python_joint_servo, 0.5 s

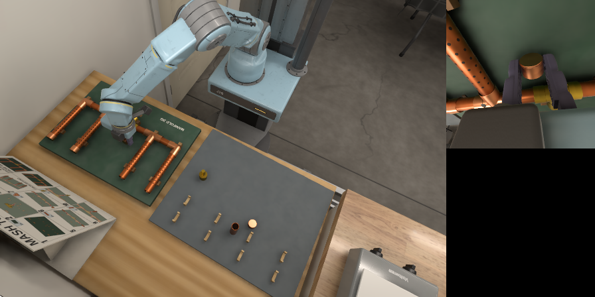R joints -1 47 -33 99 27 48 -65, 572 -194 40, 7 -1 -100, -1 -100 1, 26. Torso joints 537. Base. Camera 873 254 883, -45 -17 -88, -46 89 7
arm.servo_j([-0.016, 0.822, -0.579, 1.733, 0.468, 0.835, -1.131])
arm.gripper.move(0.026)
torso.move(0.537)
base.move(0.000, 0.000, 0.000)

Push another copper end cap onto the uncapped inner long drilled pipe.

arm.servo_j([-0.021, 0.810, -0.587, 1.730, 0.450, 0.853, -1.126])
arm.gripper.move(0.000)
